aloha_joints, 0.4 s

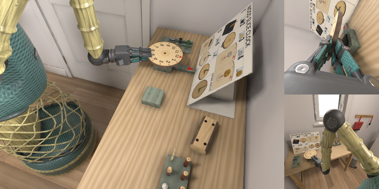R joints 138 -10 14 137 30 89 88, 695 -147 86, 97 -23 -4, -4 1 -100, 11. Torso joints 472. Base. Camera 497 -782 687, 15 57 -81, 96 -28 -3
[2.407, -0.179, 0.241, 2.386, 0.528, 1.547, 1.539, 0.10, 0.472, 0.000, 0.000, 0.000]

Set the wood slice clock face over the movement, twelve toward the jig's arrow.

[2.402, -0.179, 0.228, 2.386, 0.474, 1.554, 1.553, 0.00, 0.472, 0.000, 0.000, 0.000]
